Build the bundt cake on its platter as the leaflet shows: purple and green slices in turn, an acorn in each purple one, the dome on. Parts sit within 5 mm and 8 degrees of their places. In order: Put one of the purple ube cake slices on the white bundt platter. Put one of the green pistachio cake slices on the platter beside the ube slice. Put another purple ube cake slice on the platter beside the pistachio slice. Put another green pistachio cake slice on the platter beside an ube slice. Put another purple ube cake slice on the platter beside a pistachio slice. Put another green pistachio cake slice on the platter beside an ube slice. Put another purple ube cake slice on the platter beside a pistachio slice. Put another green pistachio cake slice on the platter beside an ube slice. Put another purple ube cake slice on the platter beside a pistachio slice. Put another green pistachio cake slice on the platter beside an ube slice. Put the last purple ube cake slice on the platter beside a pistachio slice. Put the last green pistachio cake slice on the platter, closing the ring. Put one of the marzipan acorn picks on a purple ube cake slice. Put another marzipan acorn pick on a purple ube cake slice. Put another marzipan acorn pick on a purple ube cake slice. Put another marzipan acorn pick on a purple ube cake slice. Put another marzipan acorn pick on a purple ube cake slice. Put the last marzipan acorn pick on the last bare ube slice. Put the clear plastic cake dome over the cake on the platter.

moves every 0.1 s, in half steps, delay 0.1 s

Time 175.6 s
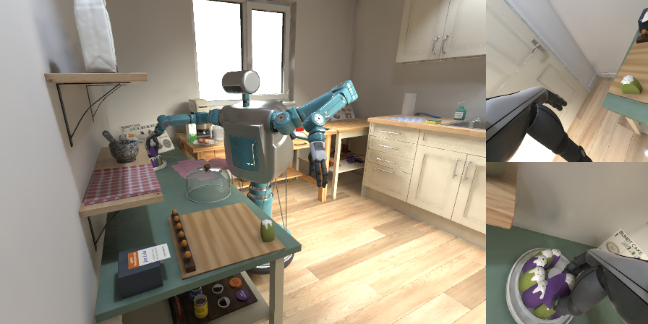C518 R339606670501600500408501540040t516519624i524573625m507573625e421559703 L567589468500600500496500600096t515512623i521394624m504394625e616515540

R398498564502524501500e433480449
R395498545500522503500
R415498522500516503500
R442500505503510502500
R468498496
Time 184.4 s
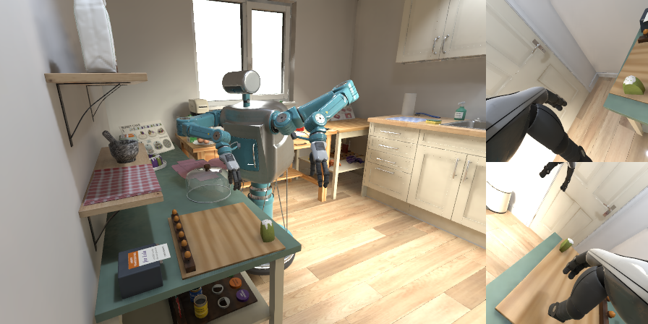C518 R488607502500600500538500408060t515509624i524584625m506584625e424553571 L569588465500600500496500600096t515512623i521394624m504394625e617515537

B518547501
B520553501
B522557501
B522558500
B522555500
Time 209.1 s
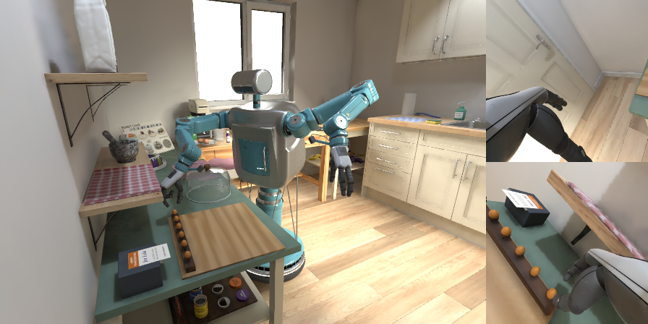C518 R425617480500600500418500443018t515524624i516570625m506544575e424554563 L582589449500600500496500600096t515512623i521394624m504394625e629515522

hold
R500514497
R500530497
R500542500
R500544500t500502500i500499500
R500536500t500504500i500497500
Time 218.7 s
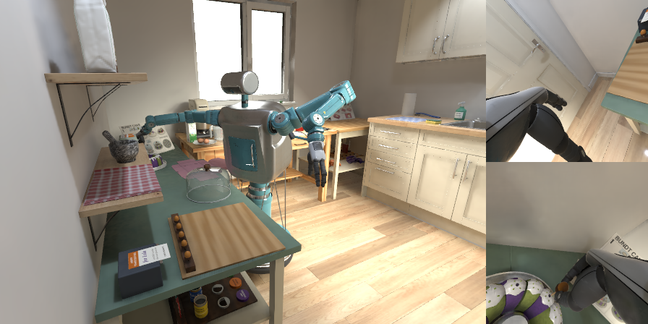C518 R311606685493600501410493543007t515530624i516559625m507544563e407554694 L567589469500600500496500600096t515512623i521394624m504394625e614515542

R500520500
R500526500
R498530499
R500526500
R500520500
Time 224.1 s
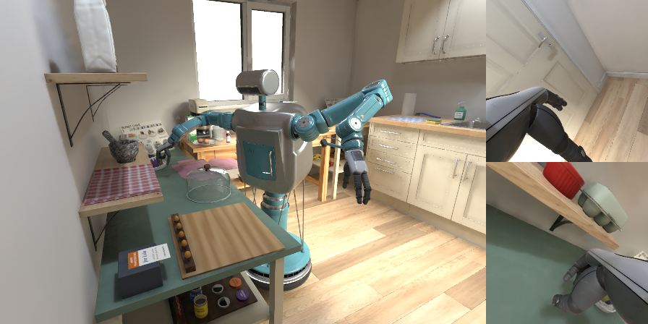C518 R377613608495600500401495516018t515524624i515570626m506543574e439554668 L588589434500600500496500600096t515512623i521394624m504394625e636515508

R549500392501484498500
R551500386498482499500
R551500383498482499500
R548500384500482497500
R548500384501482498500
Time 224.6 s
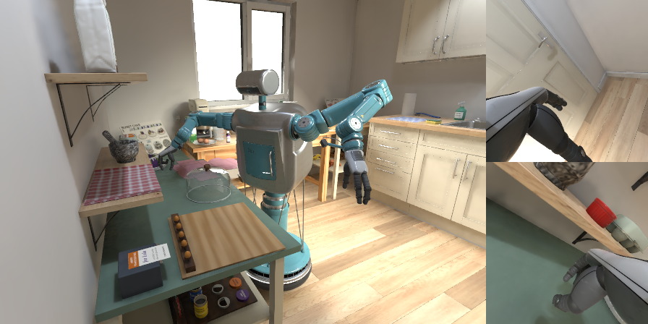C518 R390613580495600499400495501018t515524624i515570626m506543574e422553652 L588589434500600500496500600096t515512623i521394624m504394625e636515508

R548500384501482498500e439494383
R550500385500482497500e450490382
R550500385498482499500e463492378
R552502385501482498500e472496376
R552500385501482498500e484498377
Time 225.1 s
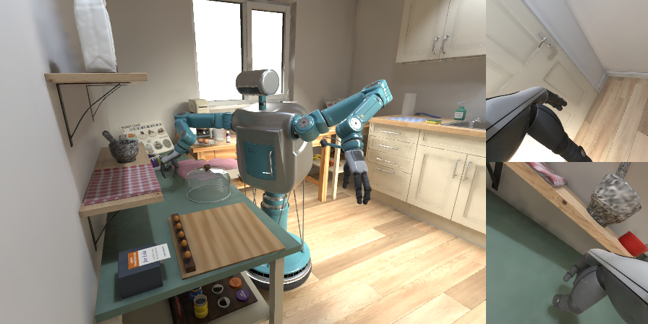C518 R404613545497600499402497482018t515524624i515570626m506543574e406552614 L588589434500600500496500600096t515512623i521394624m504394625e636515508

R552500385500482497500e496500380
R553500387498482499500e506500388
R553498387498482499500e516502387
R551500386500482500500e524502389
R549500382500480500500e531502396
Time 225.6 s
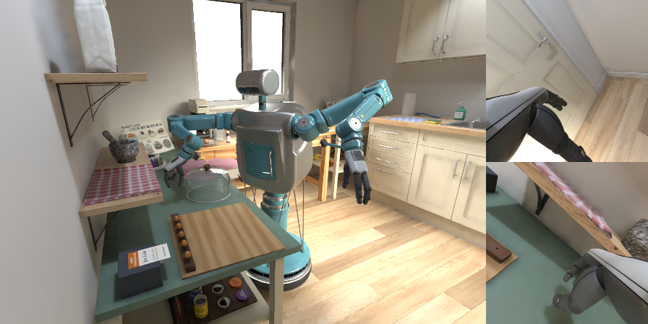C518 R419614515499600500406499467018t515524624i515570626m506543574e408552583 L588589434500600500496500600096t515512623i521394624m504394625e636515508

R549498382498480499500e539504402
R544500383498482499500e545504409
R536500383498482499500e551506413
R525502382500482500500e556508420
R514506386500482500500e558510428
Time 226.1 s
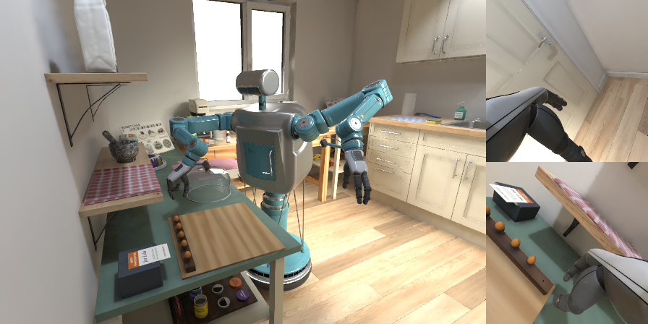C518 R430614486500600500412500453018t515524624i515570626m506543574e418553562 L588589434500600500496500600096t515512623i521394624m504394625e636515508

R499514413498486499500
R490518446497492500500
R490514473497496500500
R494508488
hold
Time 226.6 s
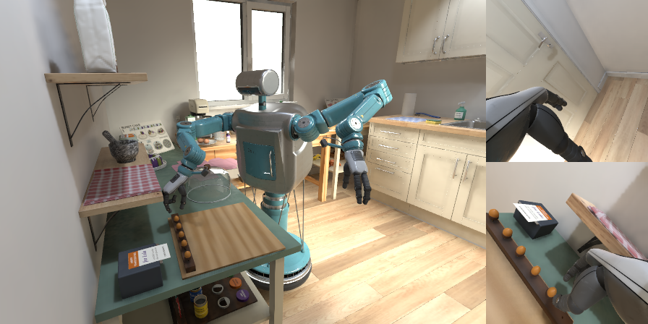C518 R431617466500600501417501444018t515524624i515570626m506543574e429556549 L588589434500600500496500600096t515512623i521394624m504394625e636515508

hold
hold
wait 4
R499500502
hold
hold
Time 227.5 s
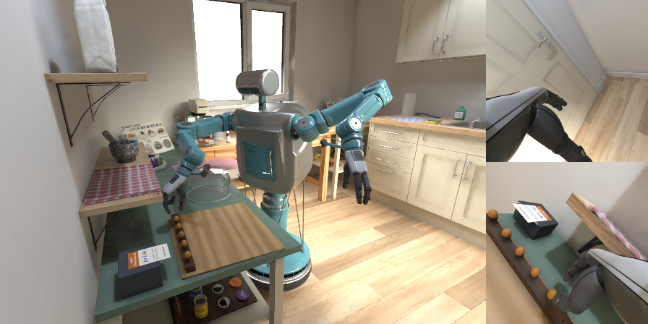C518 R430617466500600500417500444018t515524624i515570626m506543574e429557549 L588589434500600500496500600096t515512623i521394624m504394625e636515508

hold
R497514500
R497530500
R499544502
R500546500t500502500i500496500
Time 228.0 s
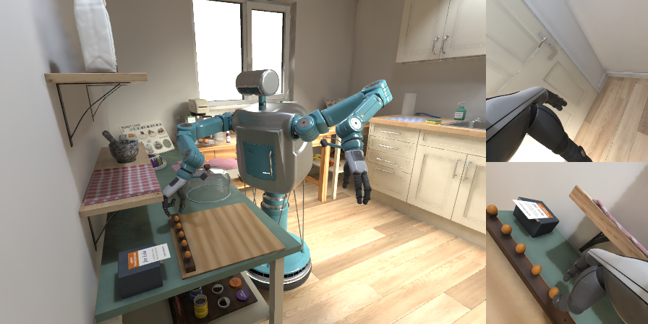C518 R430623466500600500417500444018t515524624i515570626m506543574e430560549 L588589434500600500496500600096t515512623i521394624m504394625e636515508

R500536500t500505500i500494500
R500522500i500494500
Rt499504500i500494500
Rt499501500i500494500
R500502500t500499500i501494500
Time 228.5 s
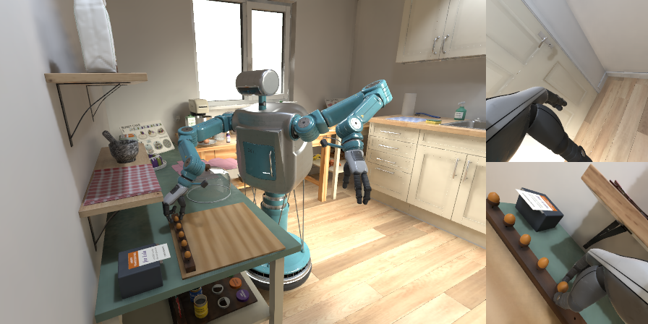C518 R430628466500600500417500444010t515528624i515562626m506543574e430563549 L588589434500600500496500600096t515512623i521394624m504394625e636515508

R500502500i501493500
Rt500502500i500497499
Rt501508499i501495498m500500499
R500498500t501512497i501493497m500500497
R500490500t501513497i502491497
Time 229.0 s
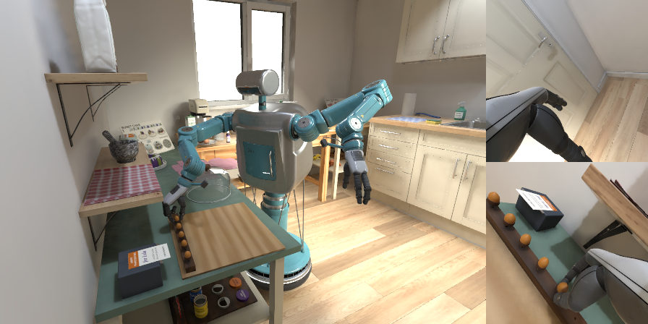C518 R430628466500600500417500444008t515528624i516559626m506544573e430563549 L588589434500600500496500600096t515512623i521394624m504394625e636515508

R500478500i502489497m500500497
R500466500m500500497e497474498
R502458501m500500497
R508456503i501489496m500500497
R517460507
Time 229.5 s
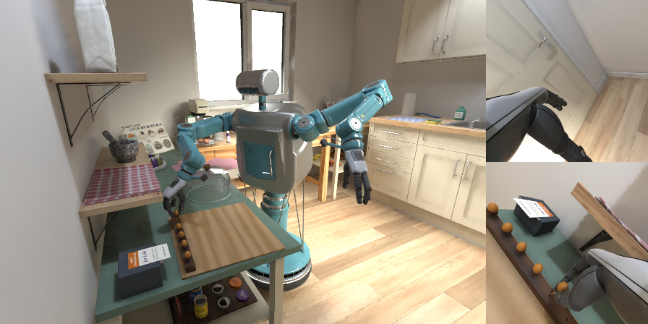C518 R430620466500600500417500444007t515529624i517558626m506544569e429558549 L588589434500600500496500600096t515512623i521394624m504394625e636515508

R523466517m500500497
R525472523
R515466531
R498460543502502501500m500500497
R480462572502508501500e457470552
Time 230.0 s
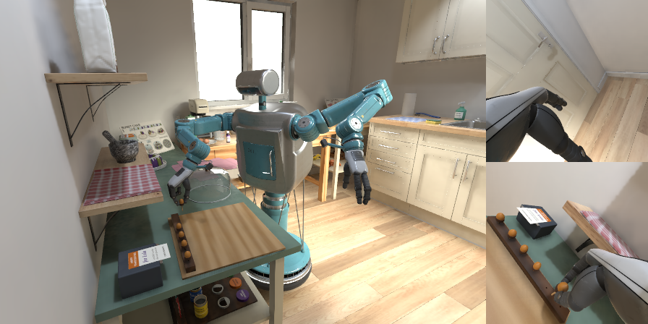C518 R435611472500600500417500444007t515529624i516558626m506544566e426554552 L588589434500600500496500600096t515512623i521394624m504394625e636515508

R466472601501510498500e443474575
R453482615501512498500m500501499e439482594
R446492617503512500500e446492601
R445498616503512500500e452494609
R444500617501512498500e460498615
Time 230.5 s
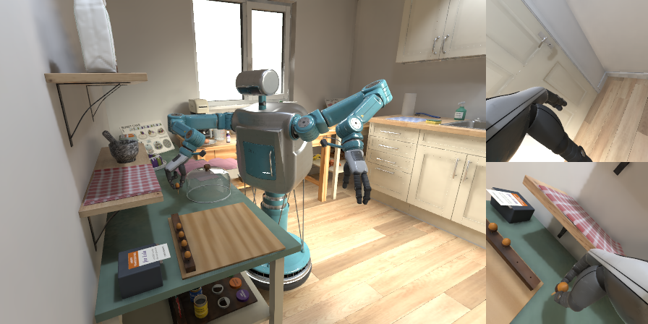C518 R423605503499600500412499453007t515529624i516558626m506545563e410548579 L588589434500600500496500600096t515512623i521394624m504394625e636515508

R443502619501514498500e470500619
R443500619503514500500e480500622
R444500617502512501500e492502623
R445500616502512501500e503506624
R445502616503512500500e514508629
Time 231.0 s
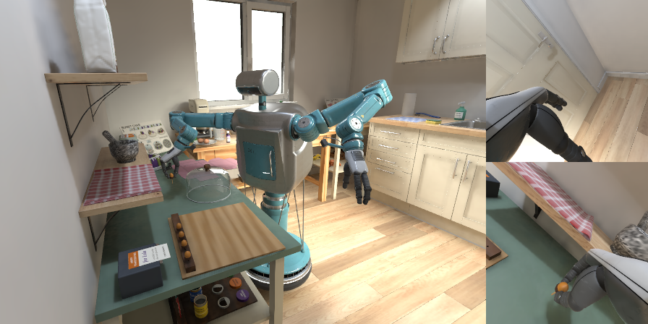C518 R407605534499600500407499463007t515529624i516558626m506545563e405549612 L588589434500600500496500600096t515512623i521394624m504394625e636515508

R444500617501514498500e527508632
R446500617500514500500
R449500617502512501500
R450500619503512500500
R450500619501512498500
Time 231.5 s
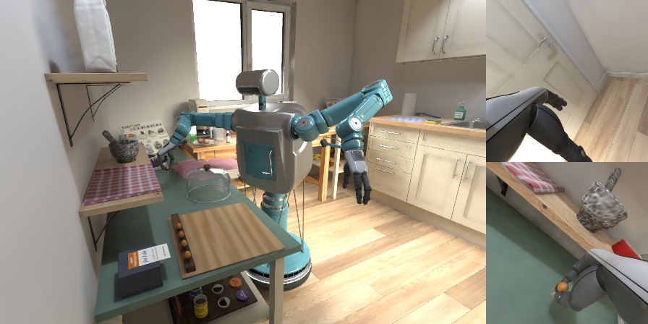C518 R394605563499600500404499473007t515529624i516558626m506545563e414551640 L588589434500600500496500600096t515512623i521394624m504394625e636515508

R450500619500512500500
R448498618502514501500
R450500619502514501500e575518567
R448500618500512500500
R449500617500512500500
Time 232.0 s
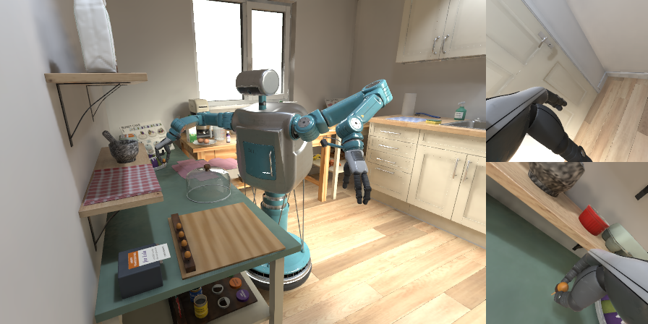C518 R381605595500600500401500485007t515529624i516558626m506545563e434555664 L588589434500600500496500600096t515512623i521394624m504394625e636515508

R446500617502512501500
R445498616502512501500e545506526
R443500615500512500500e533508516
R442500613500512500500e518506509
R437500613502512501500e508504503
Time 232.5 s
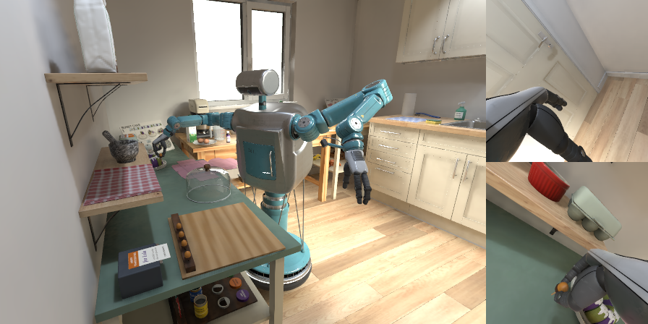C518 R364605629500600500400500497007t515529624i516558626m506545563e448557673 L588589434500600500496500600096t515512623i521394624m504394625e636515508

R434498610500512503500
R431498608502512501500
R427498600502510501500
R426500587502510501500
R438500561502508501500
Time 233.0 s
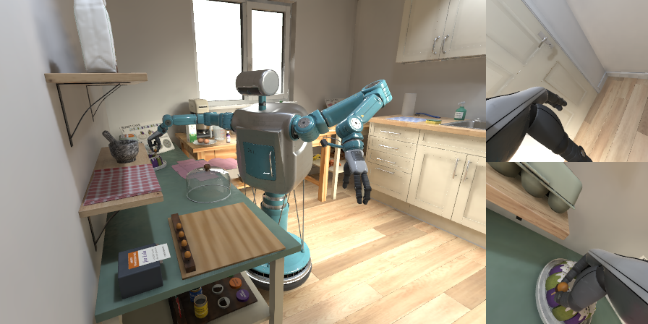C518 R347604655500600500400500506007t515529624i516558626m506545563e444556671 L588589434500600500496500600096t515512623i521394624m504394625e635515508

R453500537502506501500
R474500515
R490500503
hold
hold
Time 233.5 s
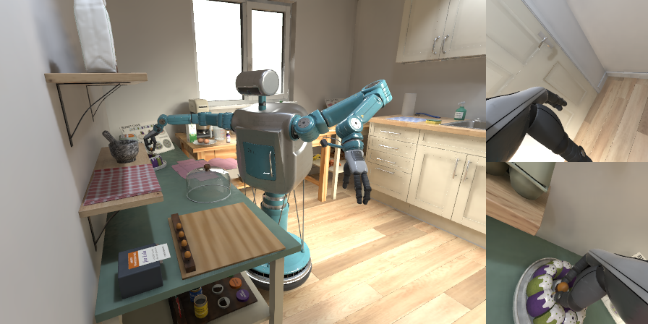C518 R339604662500600501400500509007t515529624i516558626m506545563e435555665 L588589434500600500496500600096t515512623i521394624m504394625e635515508

R500500500t502511497i501491497
hold
B498496500
B493485500
B487472500
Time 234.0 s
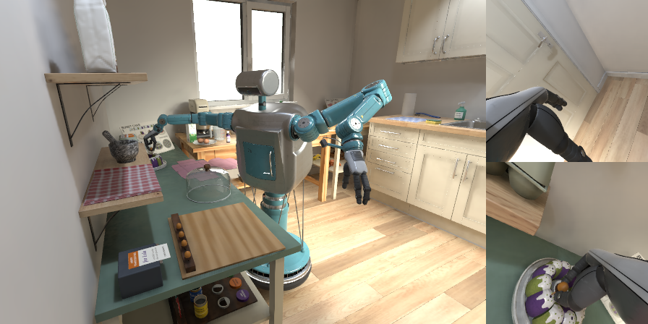C518 R338604663499600501400499509007t516529624i516558626m506545563e435555666 L588589435500600500496500600096t515512623i521394624m504394625e635515508

B481461500
B478455500
B478455500
B481461500
B487472500
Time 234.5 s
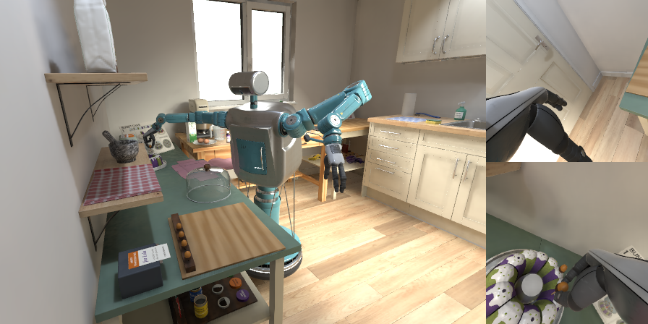C518 R328604687500600501400500509007t516529624i516558626m506545563e426555687 L577589458500600500496500600096t515512623i521394624m504394625e626515530

B494486500
hold
hold
hold
hold
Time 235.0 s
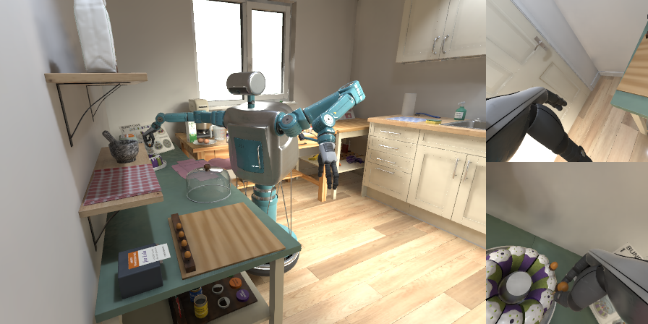C518 R326604691500600501400499509007t516529624i516558626m506545563e422555695 L575589463500600500496500600096t515512623i521394624m504394625e622515537

hold
hold
R501506506496500505500
R503512510492500507500
R502514507494500505500
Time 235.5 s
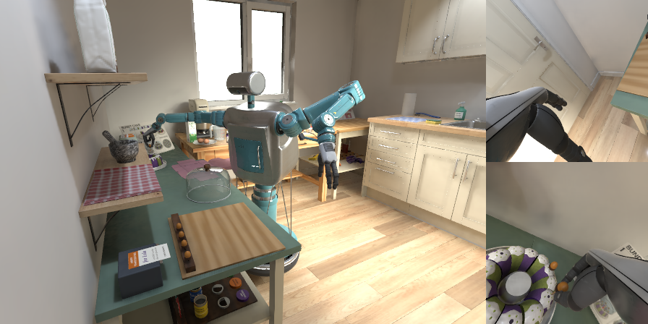C518 R326605692497600498400497509007t516529624i516558626m506545563e424556696 L575589463500600500496500600096t515512623i521394624m504394625e622515537

R500512503
R498516499
R500520500t500511497i502490497
R500526500
R500530500
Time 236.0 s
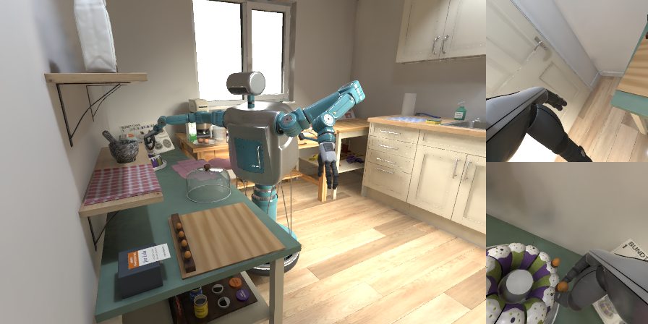C518 R326610693496600497401496509007t516530624i516558626m506545563e424556696 L575589464500600500496500600096t515512623i521394624m504394625e622515537

R500528500
R500520500
R500510500
hold
hold
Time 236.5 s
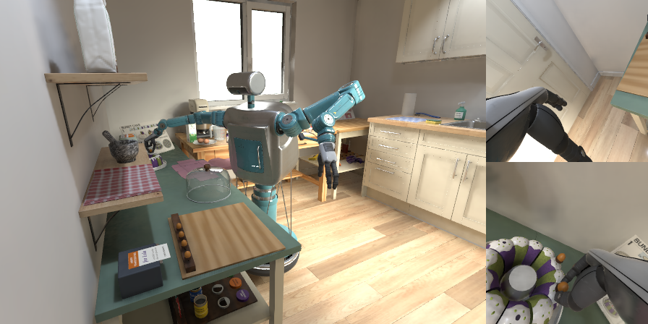C518 R326615693496600497401496509007t515530624i516559626m506545563e423557695 L575589464500600500496500600096t515512623i521394624m504394625e622515537

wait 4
R503500500
hold
hold
hold
R498502499t501506499i501495499
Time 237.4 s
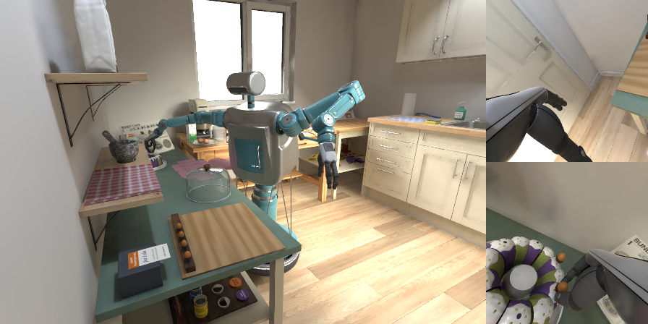C518 R326615693496600497401496509007t515530624i516559626m506545563e424557696 L575589464500600500496500600096t515512623i521394624m504394625e622515537

Rt500499500i500499500
R500502500i500501500
R502498501t500498500i500501500
R502476497t500498500i500502500
R507456488500498500500t500498500i499503500
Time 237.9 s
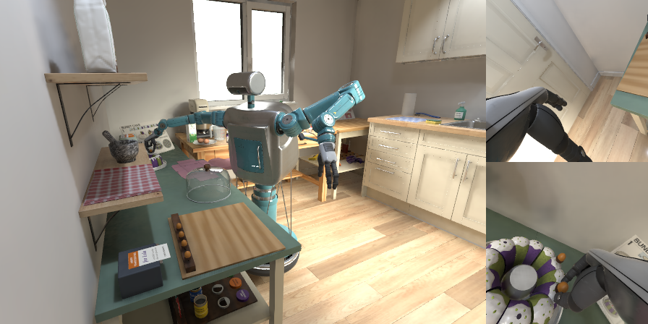C518 R326614692496600497401496509010t515527624i516561626m506545563e424557696 L575589464500600500496500600096t515512623i521394624m504394625e622515537

R528454456500492500500t500493500i499510499m500498503
R550462425500486500500t500495500i499509499m500498505e543498526
R564478406500482500500t500497500m500499507e545504526
R570492395501480498500t500501500i499502500m500500506e537500520
R570500390501480498500m500501506e525498513
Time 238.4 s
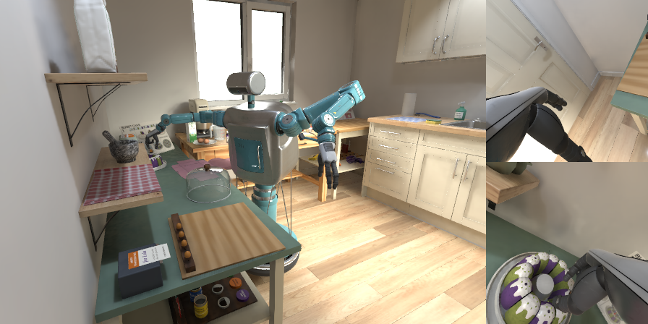C518 R339605673496600498400496497019t515522624i515570625m506543570e433556702 L575589464500600500496500600096t515512623i521394624m504394625e622515537

R570502388500480497500i500499500m500501503e518502509
R570502388500478497500m500500502
R567502388500478497500m500500501
R564500386498480499500m500500501
R562502385500480497500e469504485
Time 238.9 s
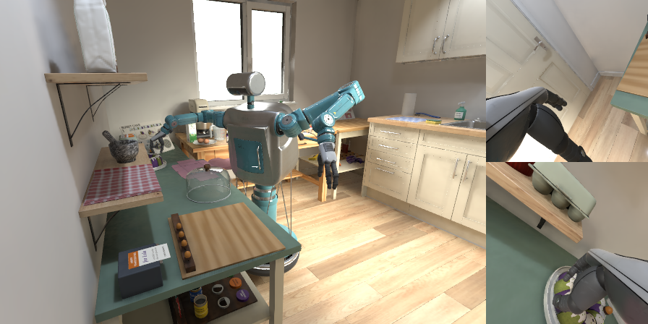C518 R356605646497600498402496480018t515523624i515570625m506543573e435555702 L575589463500600500496500600096t515512623i521394624m504394625e622515538

R559502382500478497500
R558500384500478497500
R557502385500480497500
R555502384500480500500
R555502381500480500500
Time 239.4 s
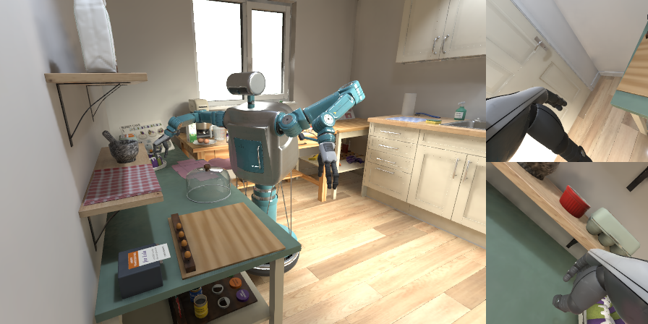C518 R372605615498600498408498462018t515523624i515570625m506543574e423554695 L575589464500600500496500600096t515512623i521394624m504394625e622515537

R555500381501480498500
R554500383501478498500
R554500383498478499500
R555500384498480499500e437490397
R555500384500480500500e445488383
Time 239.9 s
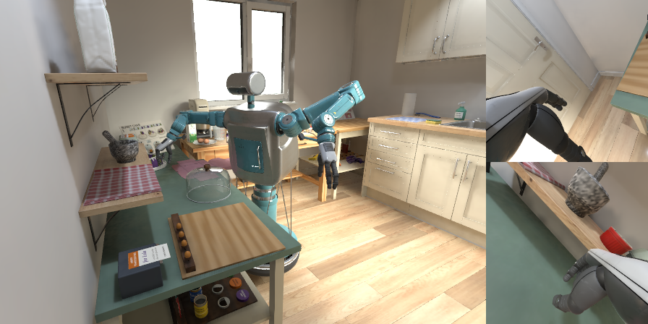C518 R387605583499600498417498445018t515523624i515570625m506543574e403553674 L575589464500600500496500600096t515512623i521394624m504394625e622515537

R554500383500480500500e455488375
R555504384500480500500e465492378
R553510387500480500500e479498376
R551520396500482500500e489506390
R537536426500486500500e498514419
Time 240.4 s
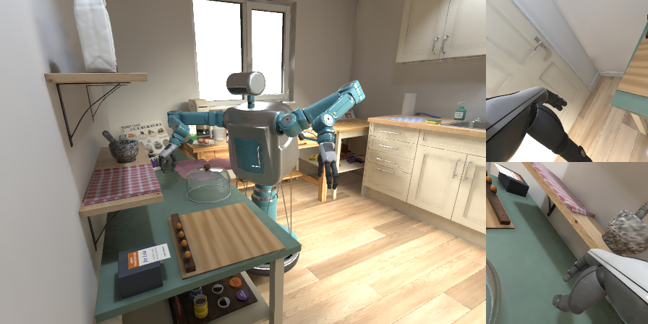C518 R403608550499600499429499429018t515523624i515570625m506543574e392551635 L575589463500600500496500600096t515512623i521394624m504394625e622515537

R520546460500492500500
R506532485
hold
hold
hold
B501501500
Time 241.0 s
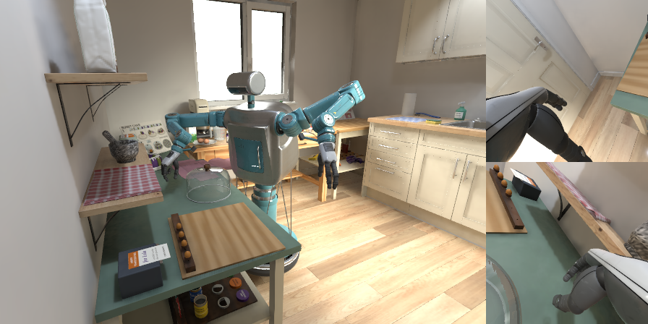C518 R405614544499600500432499427018t515523624i515570625m506543574e392554629 L575589464500600500496500600096t515512623i521394624m504394625e622515537

R500500500 B504508500
B509520500
B516533500
R502500497500500500500 B521544500
B523550500
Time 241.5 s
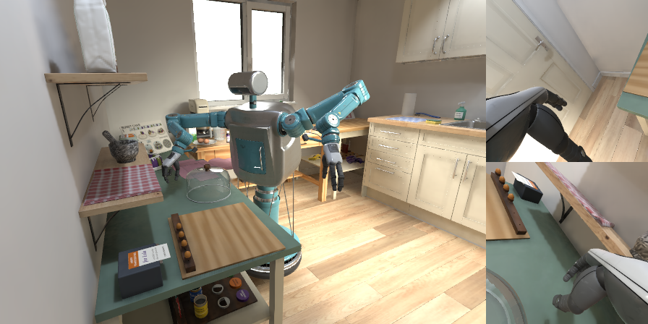C518 R409614536500600499432499427018t515523624i515570625m506543574e396554621 L579588456500600500496500600096t515512623i521394624m504394625e626515529

B524550500
B522547500
B519539500
B514528500
B507515500
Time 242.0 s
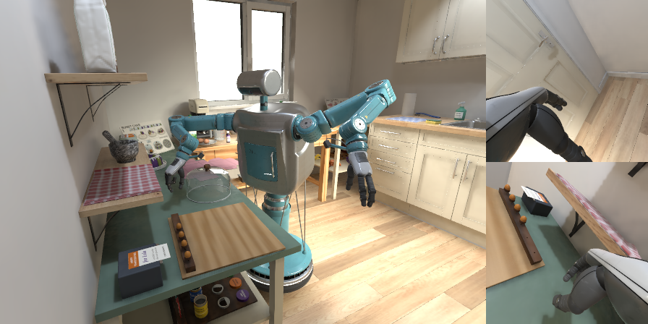C518 R422614508500600499432499427018t515523624i515570625m506543574e409554591 L591589427500600500496500600096t515512623i521394624m504394625e639515500

hold
hold
hold
hold
hold
